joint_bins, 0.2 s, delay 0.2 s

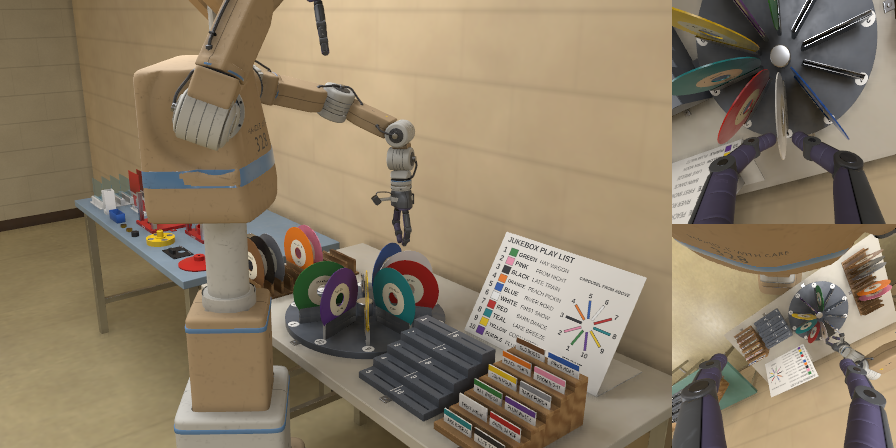R joints 160 -19 -123 50 60 107 -153, 237 57 790, 14 0 -99, 0 100 0, 126, tips 0 -74 146, 0 74 147. L joints 74 37 -101 59 -63 2 38, 452 372 229, 3 -7 -100, -26 96 -7, 17, tips 0 17 146, 0 -17 146. Torso joints 736. Base. Camera 237 -1470 880, 1 95 -31, 100 -2 -1

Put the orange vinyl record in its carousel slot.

128 128 126 130 131 126 129 255 128 128 128 128 128 128 137 158 118 163 130 126 106 35 128 128 128 128 128 128 129 128 128 128
